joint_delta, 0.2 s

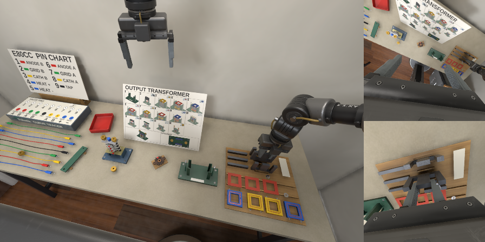R joints 90 28 -124 84 -56 4 -33, 560 -279 95, 0 0 -100, 0 -100 0, 32. L joints 138 17 -125 89 -73 46 169, 540 194 499, 0 0 -100, 24 -97 0, 110. Torso joints 839. Base. Camera 129 15 733, 65 14 -75, 20 -98 0

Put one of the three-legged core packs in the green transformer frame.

R544478539587446493594488 L500502500501500499500500 B500500500
